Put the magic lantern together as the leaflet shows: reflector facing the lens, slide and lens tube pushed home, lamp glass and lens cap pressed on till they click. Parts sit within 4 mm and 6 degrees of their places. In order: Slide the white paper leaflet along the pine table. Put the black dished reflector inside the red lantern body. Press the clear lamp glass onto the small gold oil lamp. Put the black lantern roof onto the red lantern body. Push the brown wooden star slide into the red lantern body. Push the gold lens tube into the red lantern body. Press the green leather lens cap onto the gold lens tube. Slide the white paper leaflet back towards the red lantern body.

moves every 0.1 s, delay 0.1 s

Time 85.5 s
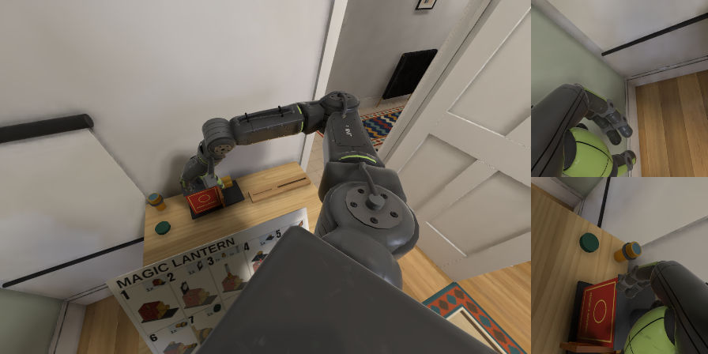C548 R452609340512598516401511504083t515498624i524596625m507596626r490540566l479539559e542555351 L351608207513598488572483433013t515467624i524439625m506440625r490460566l478461560e406556130 E448547

R484490498497517498500
R484490499497517499500
R484491499497518499500
R483493499498518500500
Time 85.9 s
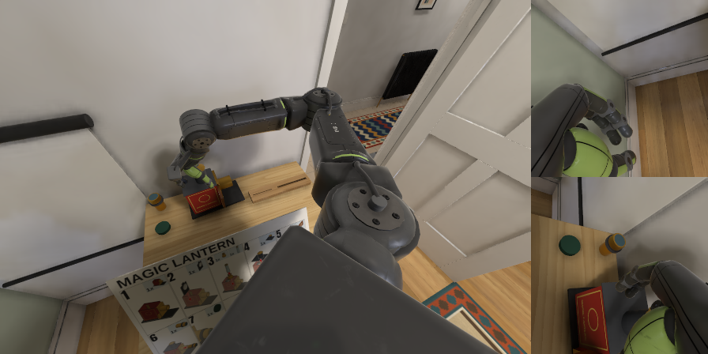C548 R445604340517598506406515530083t515498624i524596625m507596626r490540566l479539559e531554352 L351608207513598488572483433013t515467624i524439625m506440625r490460566l478461560e407556130 E448547

R482494500498517500500
R483495501498518500500
R483497501499518501500
R483498501499518501500
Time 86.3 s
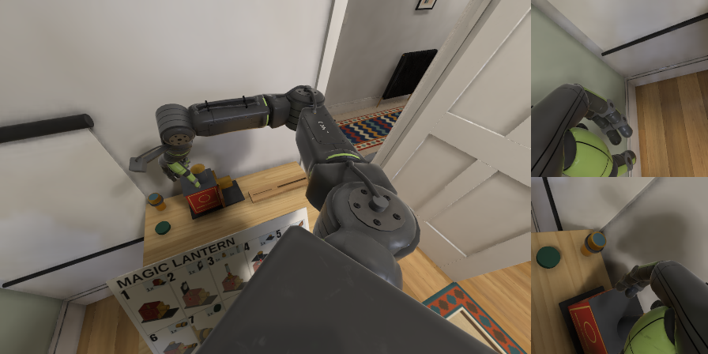C548 R437602341518598497417516554083t515498624i524596625m507596626r490540566l479539559e521553352 L351608207513598488572483433013t515467624i524439625m506440625r490460566l478461560e407556130 E448547

R483499501499518502500e479501497
R483500501500517502500e479500496
R483502501500517502500e478502495
R483503501500518503500
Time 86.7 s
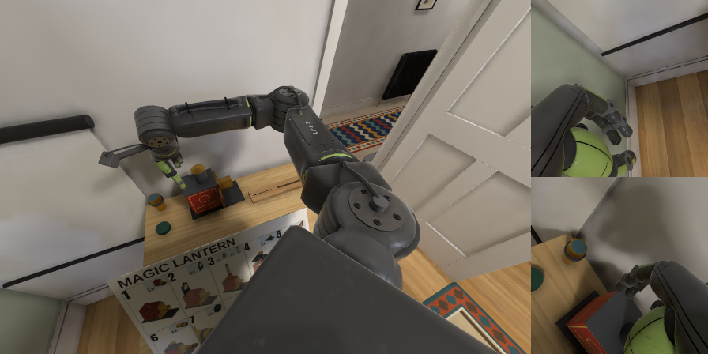C548 R429602342514599492434515574083t515498624i524596625m507596626r490540566l479539559e511553350 L351609207513598488572483433013t515467624i524439625m506440625r490460566l478461560e407556130 E448547

R483503501501518504500
R484504501501518504500
R484506501501517504500
R485507501501517504500
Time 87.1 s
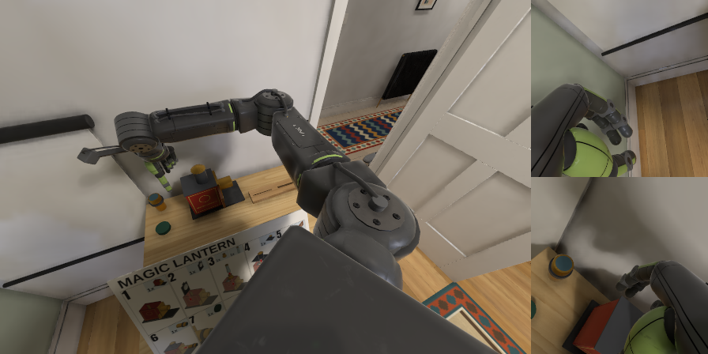C548 R421604344505599489457512589083t515498624i524596625m507596626r490540566l479539559e503555347 L351608207513598488572483433013t515467624i524439625m506440625r490460566l478461560e407556130 E448547

R485507501501517504500
R486508501502517505500
R486509500503517505500
R487510500503517505500e481507490
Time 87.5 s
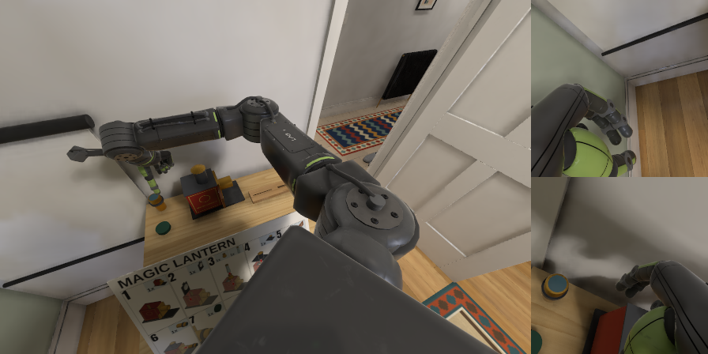C548 R415608345496599491481508598083t515498624i524596625m507596626r490540566l479539559e495558344 L351608207513598488572483433013t515467624i524439625m506440625r490460566l478461560e407556130 E448547

R487511501503517506500
R488511501503517507500
R488512500503517506500
R488512500503516507500
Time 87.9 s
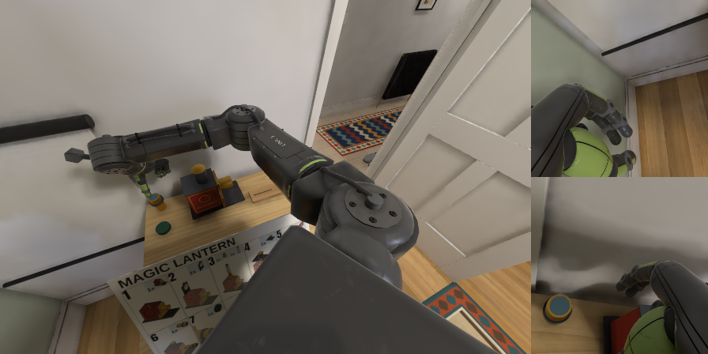C548 R408612347485599497506504600083t515498624i524596625m507596626r490540566l479539559e488561339 L351608207513598488572483433013t515467624i524439625m506440625r490460566l478461560e407556130 E448547

R489513499504516507500
R490513499504516507500
R491514499504516507500
R491514500505516508500
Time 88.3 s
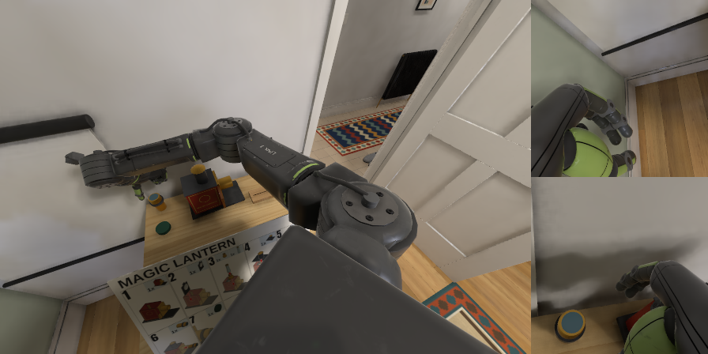C548 R403618348475597507531501595083t515498624i524596625m507596626r490540566l479539559e481566334 L351608207513598488572483433013t515467624i524439625m506440625r490460566l478461560e407556130 E448547

R492515499505516508500
R492515499505515508500e484511482
R493514499504513507500
R495510499503510506500
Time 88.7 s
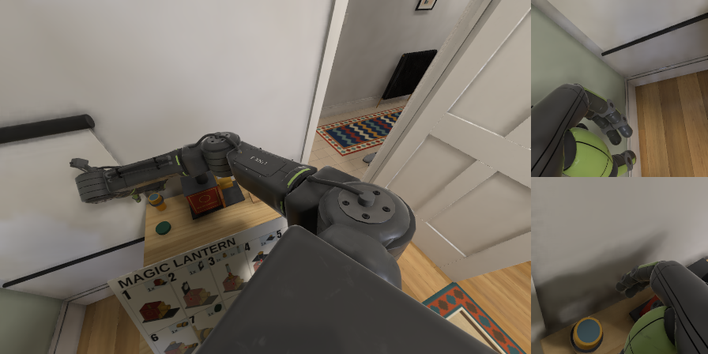C548 R398625349468592520552500585083t515498624i524596625m507596626r490540566l479539559e475571327 L351608207513598488572483433013t515467624i524439625m506440625r490460566l478461560e407556130 E448547

R498507498503507504500
R499504498502504502500
R501502498501502501500
hold
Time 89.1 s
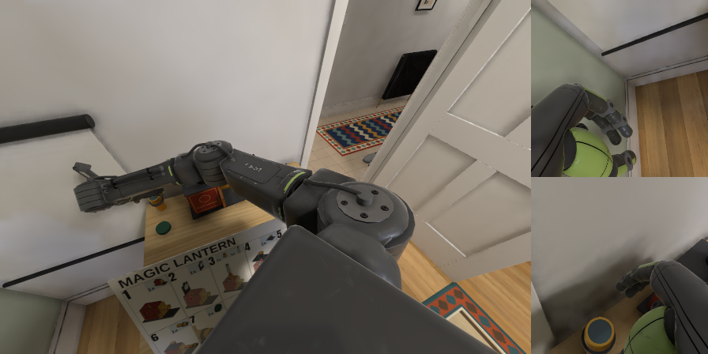C548 R397628350465590527560500580083t515498624i524596625m507596626r490540566l479539559e473573324 L351608207513598488572483433013t515467624i524439625m506440625r490460566l478461560e407556130 E448547

hold
R501499498
R500504499t500505500i500495500m500495500
R498513500
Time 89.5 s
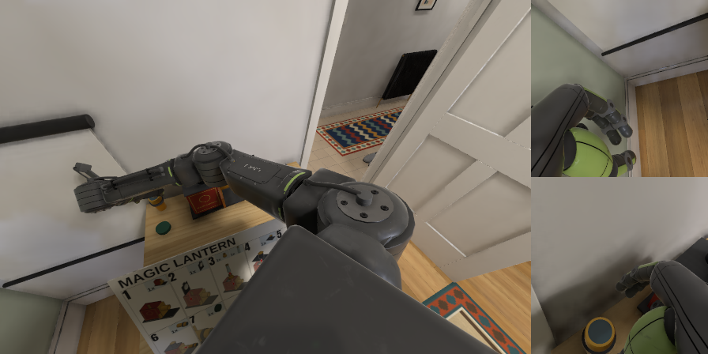C548 R396629350465590527560500580081t515499624i524594625m507595626r490540566l479539559e473573324 L351608207513598488572483433013t515467624i524439625m506440625r490460566l478461560e407556130 E448547

R496520500499500500500t500505500i500495500m500495500
R496521501t500505500i500495500m500495500
R497518501t500505500i500495500m500495500
R498515501t500505500i500495500m500495500
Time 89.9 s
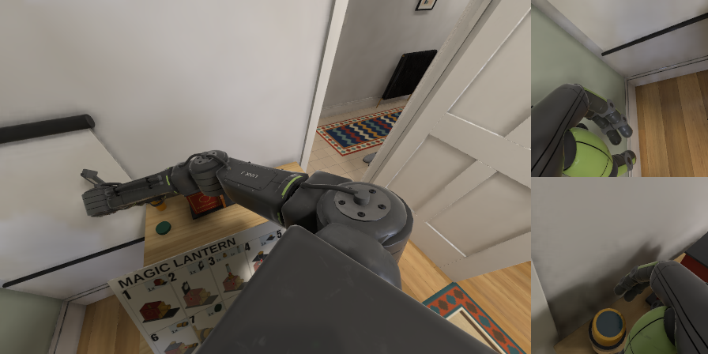C548 R394638351465590526560500580067t515506624i524587625m507588626r490540566l479539559e471577319 L351608207513598488572483433013t515467624i524439625m506440625r490460566l478461560e407556130 E448547

R499509499t500504500i500495500m500495500
R501504498t500504500i500495500m500495500
Rt500504500i500495500m500495500
R502499498t500504500i500495500m500495500
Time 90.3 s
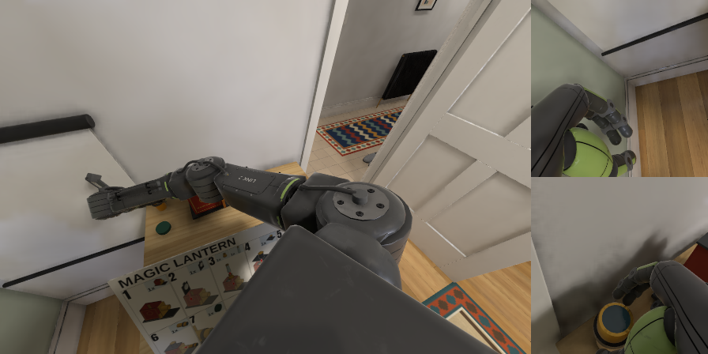C548 R393640351465590526560500580056t515511624i524581625m507582626r490540566l479539559e470579317 L351608207513598488572483433013t515467624i524439625m506440625r490460566l478461560e407556130 E448547

Rt500504500i500495500m500495500
Rt500504500i500495500m500494500
Rt500504500i500495500m500494500
Rt500504500i500495500m500494500
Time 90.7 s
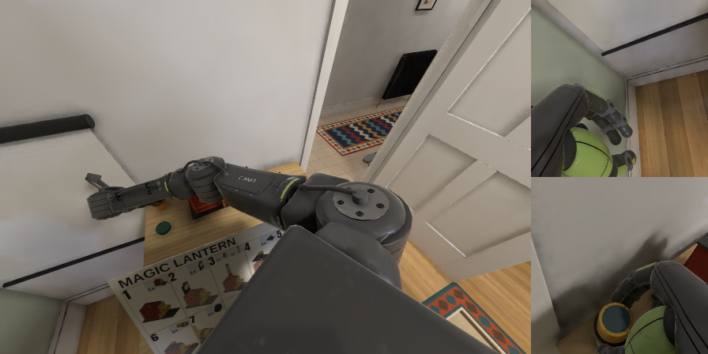C548 R393640351465590526560500580045t515516624i524575625m507575626r490540566l479539559e470579317 L351608207513598488572483433013t515467624i524439625m506440625r490460566l478461560e407556130 E448547

Rt500504500i500495500m500494500
Rt500504500i500495500m500494500
Rt500499500i500495500m500499499
Rt500502500i500499500m500498499
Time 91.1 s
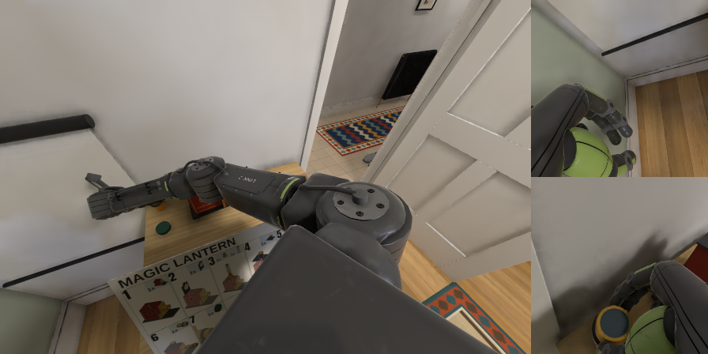C548 R393640351465590526560500580039t515517625i524570626m507571626r490540566l479539559e470579317 L351608207513598488572483433013t515467624i524439625m506440625r490460566l478461560e407556130 E448547

Rt501514498i499495499m499493498r500500498l500501499
Rt502527494i499490497m499488496r500500497l501500498
Rt503533490i498486496m499484494l501500497
Rt502531491i498485496m500483494r500500497l501500497
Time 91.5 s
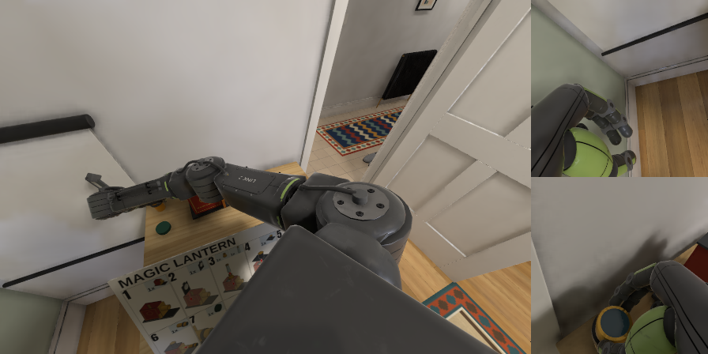C548 R393640351465590526560500580035t516520624i524569625m506571626r490540564l479539557e470579317 L351608207513598488572483433013t515467624i524439625m506440625r490460566l478461560e407556130 E448547

Rt502531490i498484495m500481493r500500497
Rr500500497l500500498
Rr500500497l500500498
R502499499
R502499500r500501497l500501498
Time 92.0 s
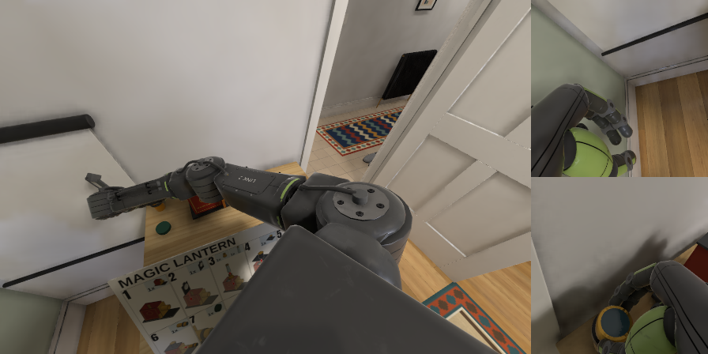C548 R393640351465590526560500580034t516520624i524569625m507570625r490540560l479539554e470579317 L351608207513598488572483433013t515467624i524439625m506440625r490460566l478461560e407556130 E448547

hold
R502499498
Rt501532491r499501498l500501499
R503497498
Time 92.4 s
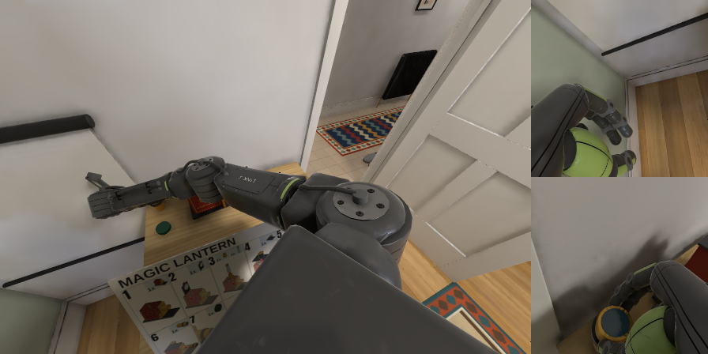C548 R393640352465590526560501580034t516520624i524569625m507570625r490541557l479540552e470578317 L351608207513598488572483433013t515467624i524439625m506440625r490460566l478461560e407556130 E448547

R505486498499500501500
R509473498497501503500t502532490m499483493r500502499l500501499
R517462498495503505500e518483528
R524456497492504507500e526481534
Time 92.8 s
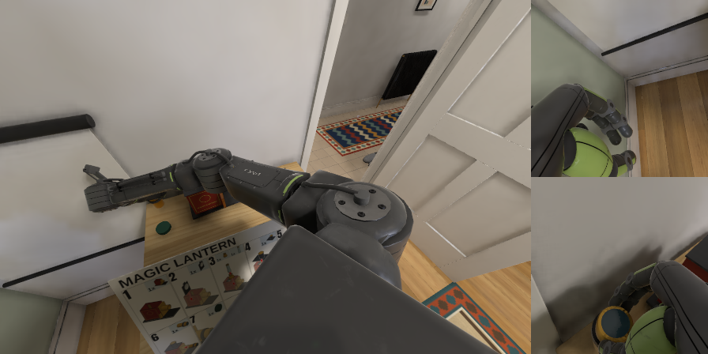C548 R397630352461589523562506578035t515520624i524569625m507570625r490543556l478542551e475574326 L351608207513598488572483433013t515467624i524439625m506440625r490460566l478461560e407556130 E448547

R528454497490504508500e529483533
R529455497490505508500e532485529
R529455498491505508500
R530456498490505508500
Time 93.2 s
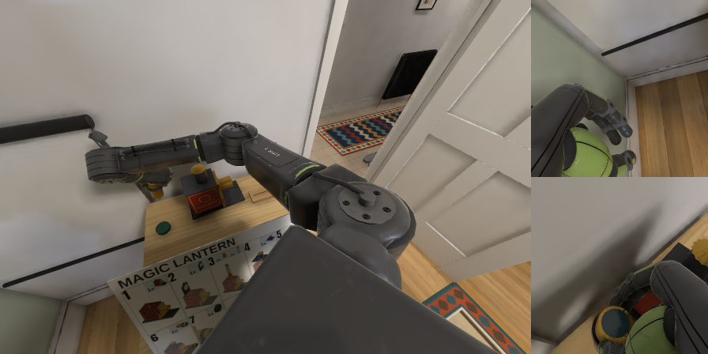C548 R409609351451586514565525572034t515520624i524569625m507570625r490543556l478542551e489566340 L351608207513598488572483433013t515467624i524439625m506440625r490460566l478461560e407556130 E448547

R532458499490505508500
R533459500490505508500
R535459501490504509500
R537461501490504509500e540489515
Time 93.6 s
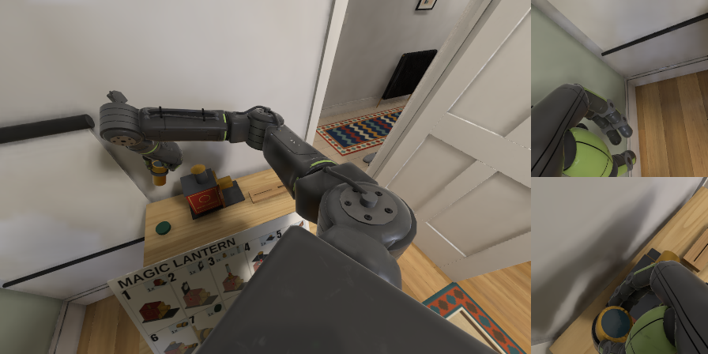C548 R423591351440580506564544563034t515520624i524569625m507570625r490543556l478542551e505562347 L351608207513598488572483433013t515467624i524439625m506440625r490460566l478461560e407556130 E448547

R539463502490505508500
R540464503490505508500
R542467504490504508500e546491507
R544471505490504508500e553488505
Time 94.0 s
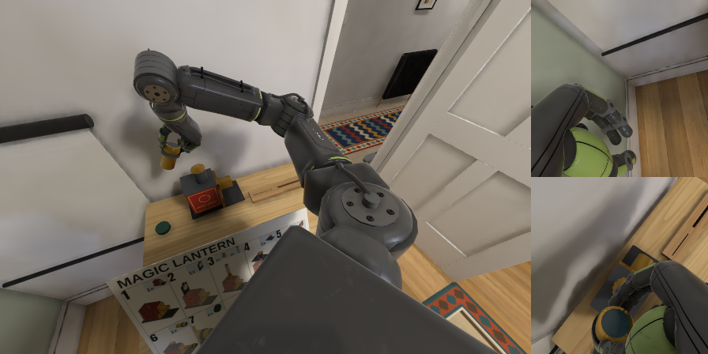C548 R440576353431572499562560551034t515520624i524569625m507570625r490543556l478542551e523558352 L351609207513598488572483433013t515467624i524439625m506440625r490460566l478461560e407556130 E448547

R546476507490505509500e558492501
R549481509490505509500
R550486511490504509500
R550496513490504509500
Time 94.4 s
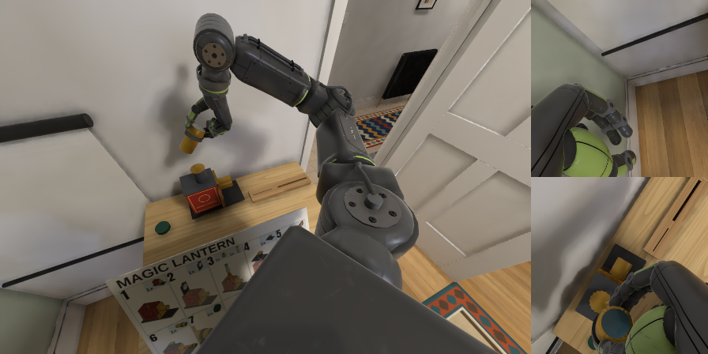C548 R461566358421561495556574537034t515520624i524569625m507570625r490543556l478542551e549554350 L351607207513598488572483433013t515467624i524439625m506440625r490460566l478461560e406556130 E448547

R549507515490505509500
R547516516490505508500
R541526516491504508500t504532490i498485496
R534535516491505509500
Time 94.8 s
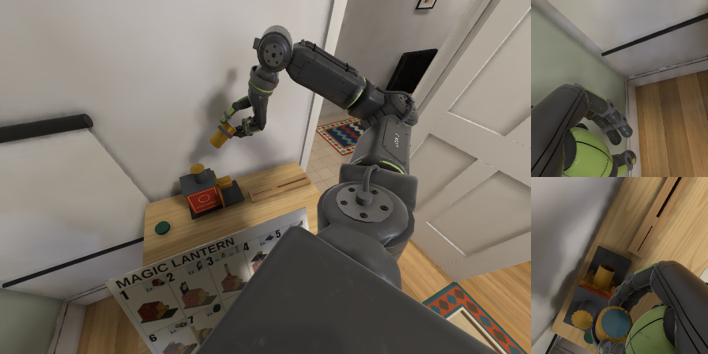C548 R480573365414550492547585522034t515520624i524569625m507570625r490543556l478542551e577551336 L350608207513598488572483433013t515467624i524439625m506440625r490460566l478461560e406556130 E448547

R527542515491505509500
R521547514491505508500
R514551513491505508500
R509552512492505508500
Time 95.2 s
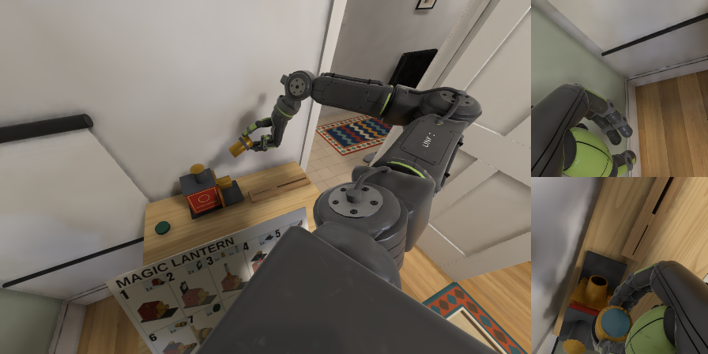C548 R489593372407536492536593506034t516520624i524569625m507570625r490543556l478542551e587545327 L350608207513598488572483433013t515467624i524439625m506440625r490460566l478461560e406556131 E448547

R504553510492505508500
R499553508491505508500
R496553507491505508500
R493552506491505508500
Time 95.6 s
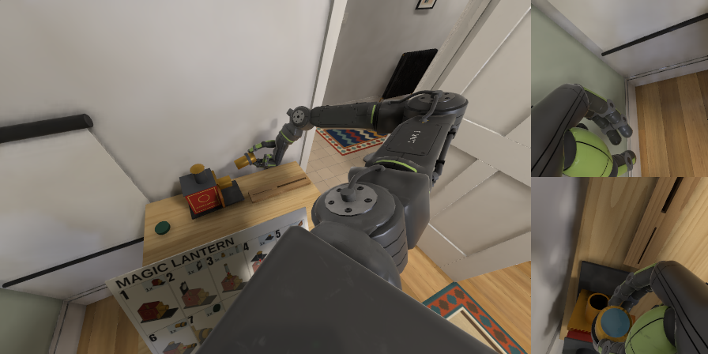C548 R489616377403523495523597491034t516520624i524569625m507570625r490543556l478542551e583549331 L350608207513598488572483433013t515467624i524439625m506440625r490460566l478461560e406556130 E448547

R491548504492505507500
R491541502494504506500
R493531501495503505500t501532490
R495519500497502503500
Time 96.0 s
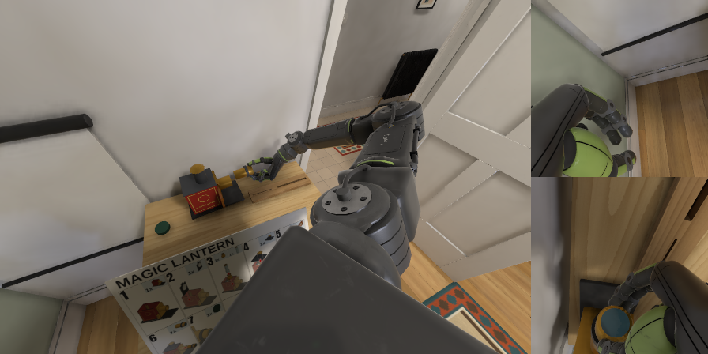C548 R485634380401512499512597479034t516520624i524569625m507570625r490543556l478542551e575557338 L350608207513598488572483433013t515467624i524439625m506440625r490460566l478461560e406556130 E448547

R497509498
hold
R500499498499500500500
hold
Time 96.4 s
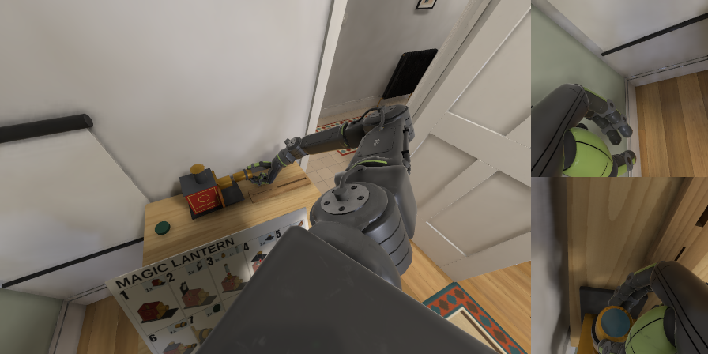C548 R485636380401511499511597478034t516520624i524569625m507570625r490543556l478542551e573559339 L350608207513598488572483433013t515467624i524439625m506440625r490460566l478461560e406556130 E448547

hold
R497500496500498501500
R493501494500496502500
R490501492499496502500
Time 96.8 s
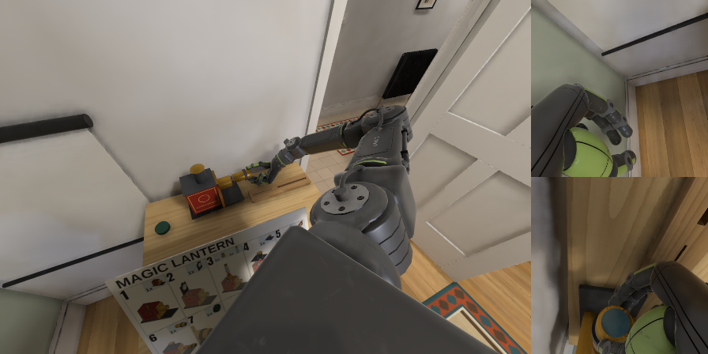C548 R483637379401510496510597478034t516520624i524569625m507570625r490543556l478542551e572560339 L350608207513598488572483433013t515467624i524439625m506440625r490460566l478461560e406556130 E448547

R489500492
R487500491500499501500
R484499490
R482499489e485508507
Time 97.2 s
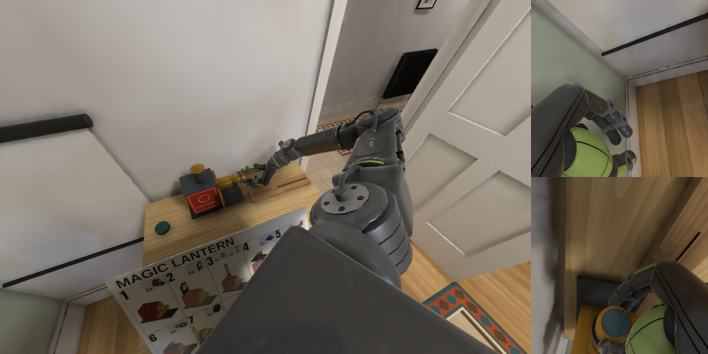C548 R477637376401508494509597477034t515520624i524569625m507570625r490543556l478542551e570561341 L350608207513598488572483433013t515467624i524439625m506440625r490460566l478461560e406556130 E448547

R482500489e483508508
R485500490
R490499493
R496499495
